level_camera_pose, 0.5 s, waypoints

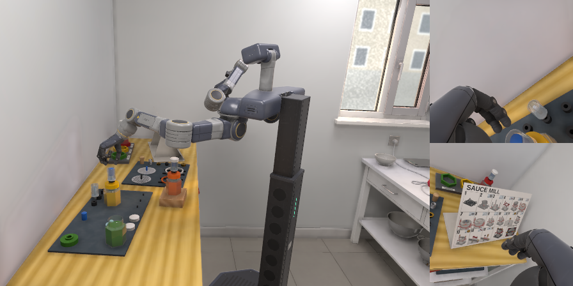R 50 337 1906, 0 100 0, -86 0 52, 96, tips 15 -12 123, 21 106 124, 4 106 125, -13 107 122, -28 104 102. L -423 529 1333, 0 100 0, 100 0 6, 24, tips 15 -27 124, 24 -66 126, 7 -66 125, -10 -41 66, -21 -39 60. Base. Camera 739, 2 30 95, 100 -6 0
R512584727500600500414500552096t500500500i500500500m500500500r500500500l500500500 L394632583500600500600500506024t500500500i500500500m500500500r500500500l500500500 B500500500

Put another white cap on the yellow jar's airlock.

L400632578500600500598500518049t500512500i500487500m500487500l501500500
